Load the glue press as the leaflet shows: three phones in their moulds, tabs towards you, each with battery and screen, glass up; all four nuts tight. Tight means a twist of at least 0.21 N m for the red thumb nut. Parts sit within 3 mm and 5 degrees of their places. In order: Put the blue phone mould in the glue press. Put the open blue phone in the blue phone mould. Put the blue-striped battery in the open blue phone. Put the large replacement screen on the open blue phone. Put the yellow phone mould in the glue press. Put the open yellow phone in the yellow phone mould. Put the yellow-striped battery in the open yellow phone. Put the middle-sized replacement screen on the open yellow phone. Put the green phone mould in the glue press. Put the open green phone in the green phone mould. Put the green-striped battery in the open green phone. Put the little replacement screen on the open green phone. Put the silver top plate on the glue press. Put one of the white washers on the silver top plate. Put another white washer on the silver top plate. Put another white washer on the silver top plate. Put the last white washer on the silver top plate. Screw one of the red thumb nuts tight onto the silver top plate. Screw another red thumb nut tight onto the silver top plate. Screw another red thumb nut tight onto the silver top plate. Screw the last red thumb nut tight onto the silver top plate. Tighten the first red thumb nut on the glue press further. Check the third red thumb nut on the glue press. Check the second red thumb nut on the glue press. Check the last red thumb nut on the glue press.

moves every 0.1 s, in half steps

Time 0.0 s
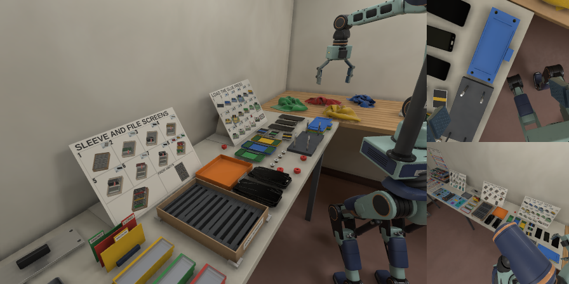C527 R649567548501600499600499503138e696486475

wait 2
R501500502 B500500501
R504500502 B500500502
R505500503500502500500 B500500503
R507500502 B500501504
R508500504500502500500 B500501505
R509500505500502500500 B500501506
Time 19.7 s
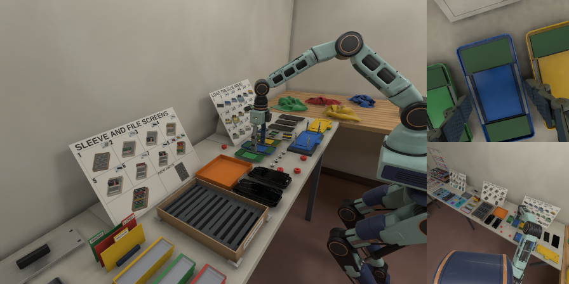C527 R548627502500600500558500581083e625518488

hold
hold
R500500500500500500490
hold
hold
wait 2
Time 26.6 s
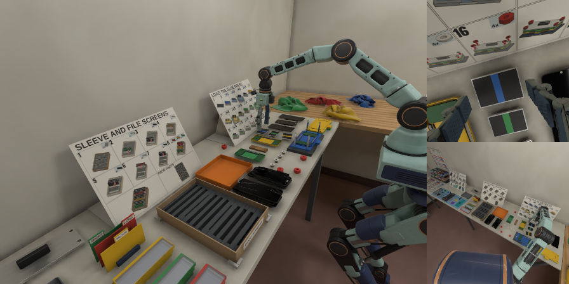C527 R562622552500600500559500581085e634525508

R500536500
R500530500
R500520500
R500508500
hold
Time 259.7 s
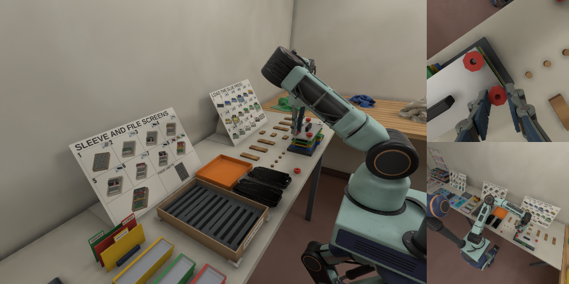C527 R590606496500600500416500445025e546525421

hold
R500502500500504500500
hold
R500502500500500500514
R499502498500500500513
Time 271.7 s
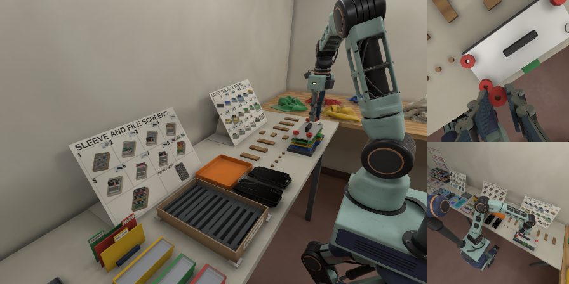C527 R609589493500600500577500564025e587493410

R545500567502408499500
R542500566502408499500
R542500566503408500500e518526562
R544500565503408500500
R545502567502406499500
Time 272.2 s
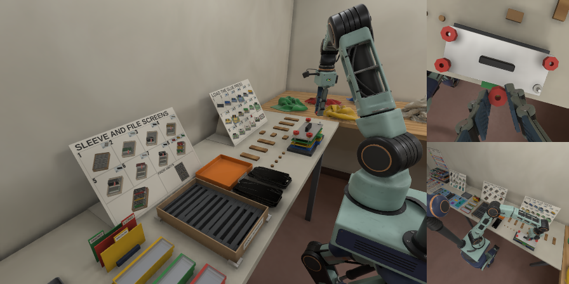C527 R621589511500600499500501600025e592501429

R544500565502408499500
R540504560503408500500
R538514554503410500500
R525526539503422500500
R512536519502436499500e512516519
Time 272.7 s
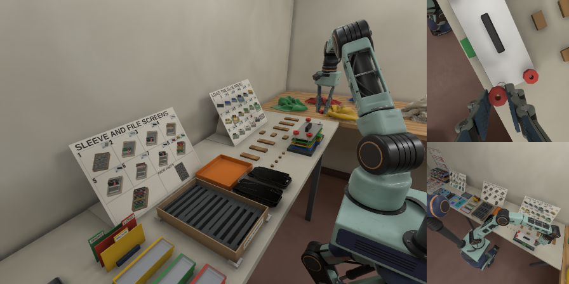C527 R630594525499600499427500569025e603510443

R502534506502454499500e501506507
R500526500502470499500e500502503
R500514500500484500500
R499504498
hold
hold
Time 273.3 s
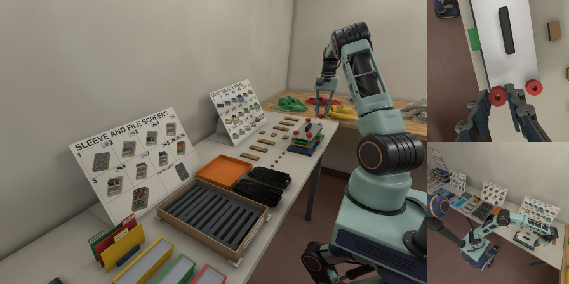C527 R630598525500600500415500553025e603511444

R505514509
R511526517
R510528515
R505518506503500500500
R500512500
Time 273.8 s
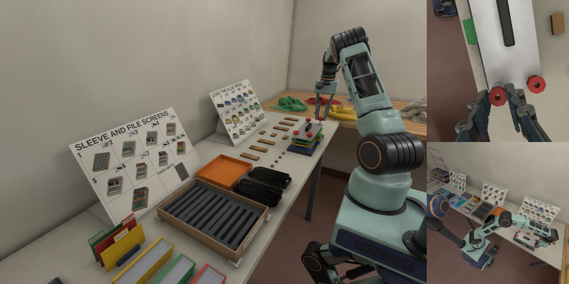C527 R632603528500600500415500553025e604514447

R498510497
R497508500e509496498
R497506500e513496497
R500506500
R502508499
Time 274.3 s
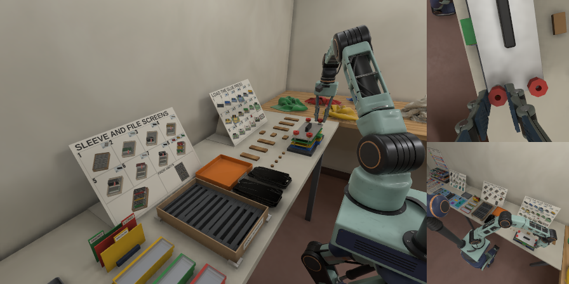C527 R632606528500600501415500553025e606513446

hold
R500502500
hold
hold
R500502500500546500500
R500502500498594501500
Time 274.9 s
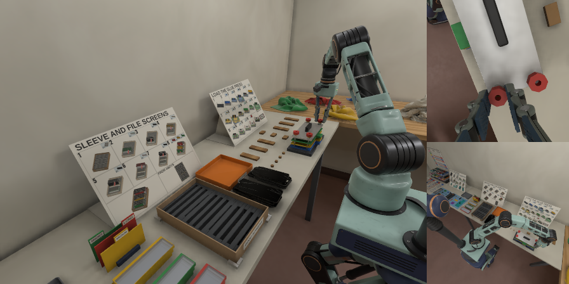C527 R632606528500600500430500572025e605514447

R500502500498610501500
R500502500500612500500
R500502500500612500500e471512508
R500502500498610501500
R502502499498612501500
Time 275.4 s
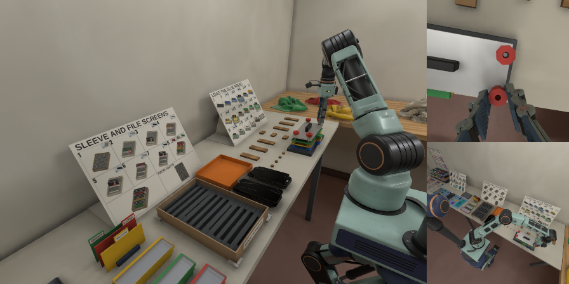C527 R632606528500600500528500596025e599516449

R502502499500610500500
R502502499500610500500e472518509
R502502499498612501500
R500502497498612501500
R500502497498610501500
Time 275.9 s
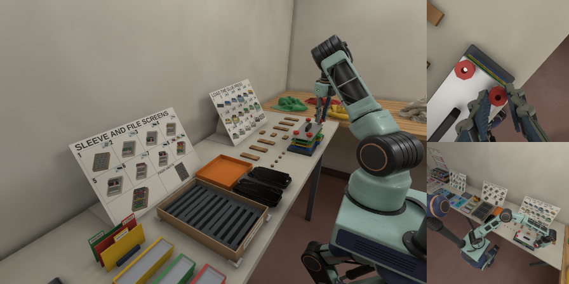C527 R632606528500600501597500522025e592520450

R500502497498610501500e476522511
R500502497498612501500
R500502497498610501500
R500502497498610501500
R500502497500612503500e480524510
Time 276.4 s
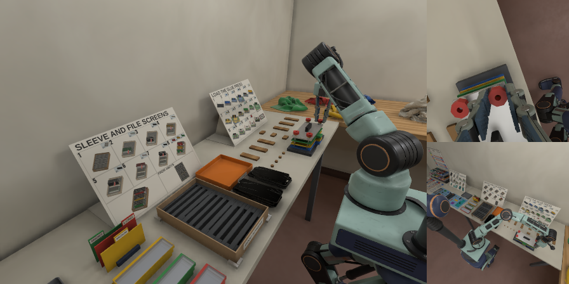C527 R632606528501600500568500426025e587525453

R500502497500610503500
R500502497498612501500
R500502497498612501500
R500502497498612501500e483524508
R500502497498610501500
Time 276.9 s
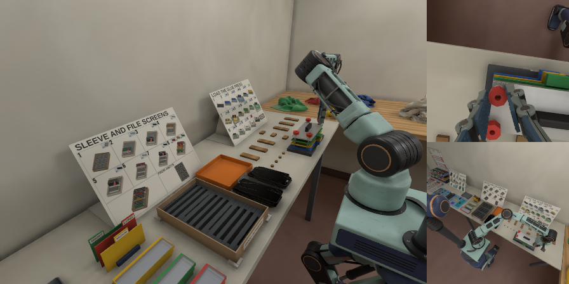C527 R632606528500600500469500405025e582531455

R500502497498610501500
R499502498498612501500e486526508
R499502498498612501500
R499502498498602501500
R499502498498564501500
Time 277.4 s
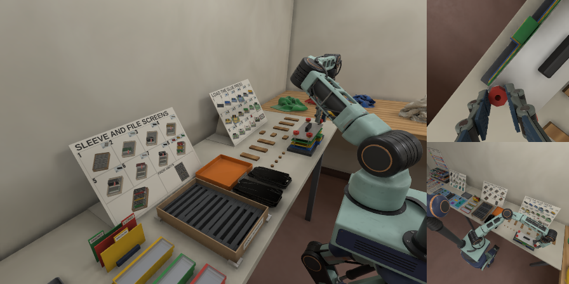C527 R632606528500600501404500473025e579537457

R499502498498522501500
hold
hold
R500502497498500501514
R500502497498500501513
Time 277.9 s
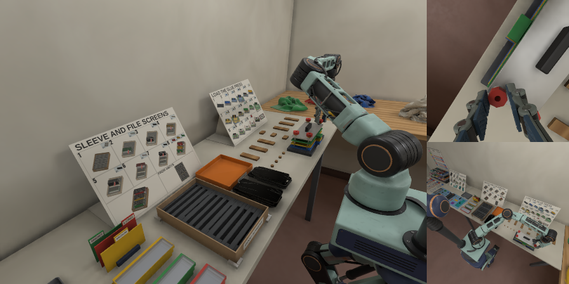C527 R632606528500600500402500478033e579537457

hold
hold
R500500500500492500500
R498500501500452500500e499498498
R498500501502410499500
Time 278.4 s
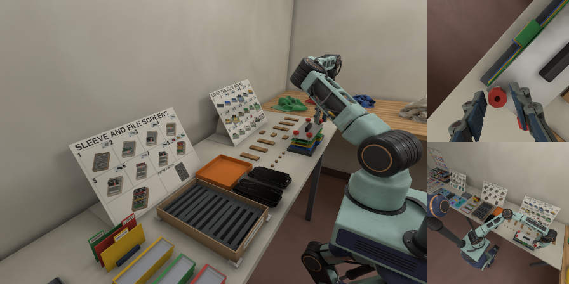C527 R632606528500600500411500454038e579537457

R501500502502394499500
R503498500500390500500e512482493
R500498500500388500500
R498500501500388500500
R500500500500388500500
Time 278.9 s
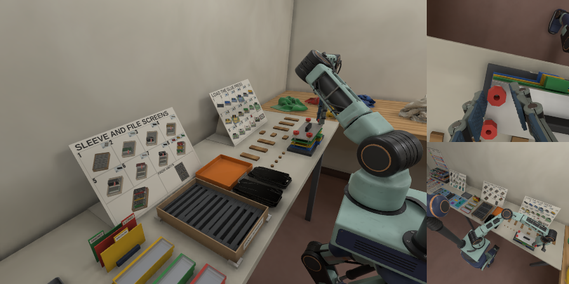C527 R632606528500600500496500400038e582531455

R503500500502390499500e511482491
R500498500502390499500
R499500498499390498500
R500498500499388498500
R500500500500388500500e517480492
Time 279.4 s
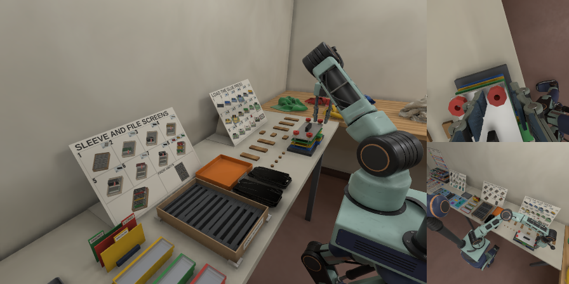C527 R632606528500600500585500448038e587525453

R500498500500390500500
R500500500500392500500
R500500500500390500500e518482491
R500500500502390499500
R500500500502388499500
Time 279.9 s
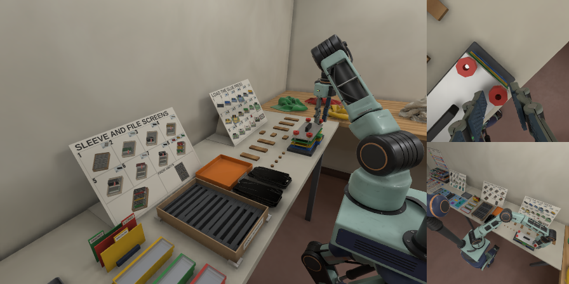C527 R632606528500600500592500538038e592520451

R500498500500390500500
R500498500500390500500e521490494
R501500502500390500500
R500500500500388497500
R501498502502390499500
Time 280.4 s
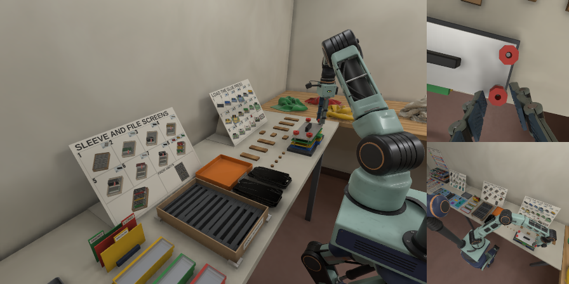C527 R632606528500600500501500600038e599516449

R499498498500390500500
R500500500500390500500
R500500500500390500500e519492495
R500500500500398500500
R498500501500436500500
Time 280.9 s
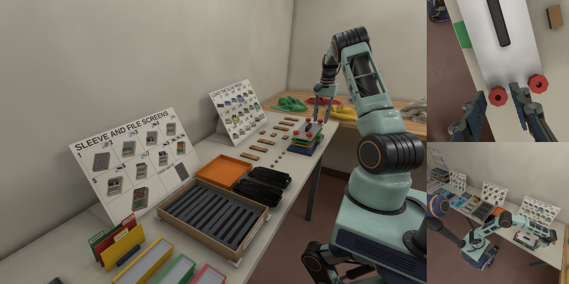C527 R632606528500600500417500556038e605514447

R500500500500478500482
hold
hold
hold
hold
hold
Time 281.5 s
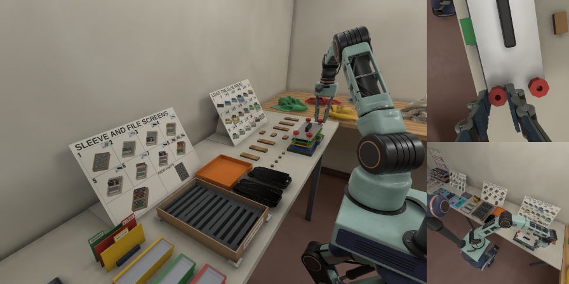C527 R632606528500600500415500553025e606514447

R500500500500508500493
R500500500500546500504
R500500500500588500500
R500500500500608500500
R500500500500612500500e471510505
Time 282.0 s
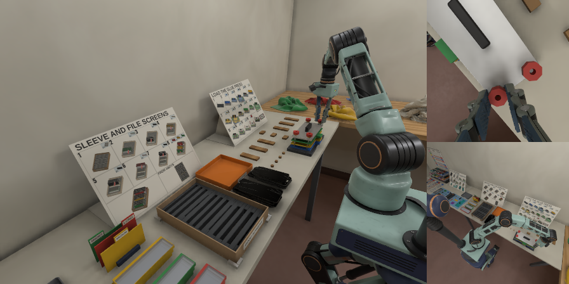C527 R632606528500600500457500590025e603515448

R502500499500610500500
R502500499500610500500
R502500499500610500500e472514507
R502500499500610500500
R500500497500610500500
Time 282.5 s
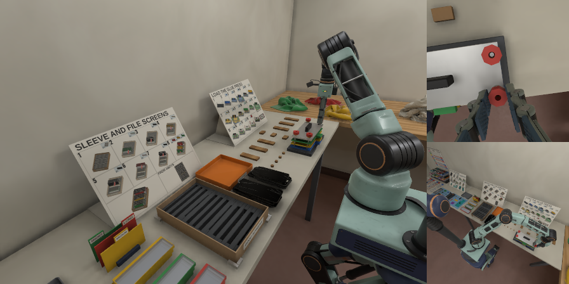C527 R632606528500600500557500582025e596518450

R500502497500610500500
R500502497498612501500e475520510
R500502497498610501500
R500502497498610501500
R500502497498610501500
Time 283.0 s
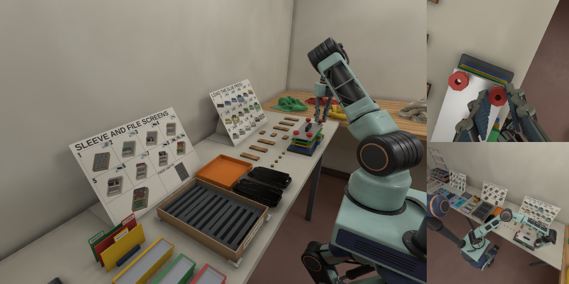C527 R632606528500600500600500491025e590522452

R500502497498612501500e479522509
R500502497498612501500
R500502497498612501500e479524509
R500502497500610500500
R500502497500610500500
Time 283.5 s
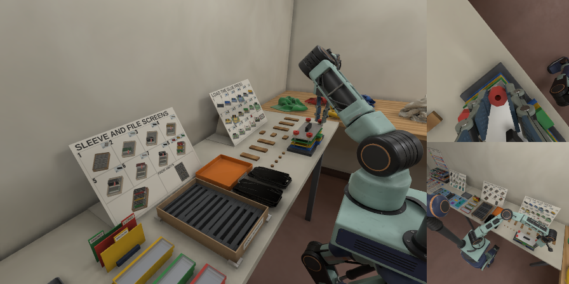C527 R632606528501600500541500409025e584528454

R500502497501610502500e483524508
R500502497501610502500
R499502498498612501500
R499502498498612501500
R499502498500610500500e483524508
